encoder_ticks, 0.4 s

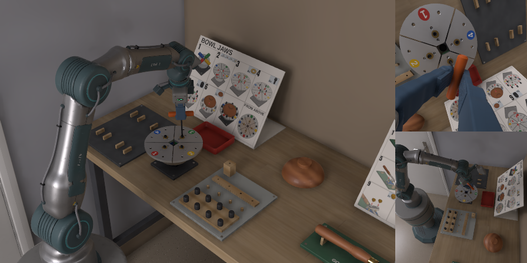R joints 34 15 94 11 59 45, 520 -280 194, 25 2 -97, 96 11 25, 16. Torso joints 75. Base. Camera -977 -443 1202, 81 6 -59, 6 -100 -1
2433,2221,3121,2170,2721,2559,16,75,0,0,2048

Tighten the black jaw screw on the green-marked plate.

2376,2211,3135,2002,2688,3264,0,75,0,0,2048
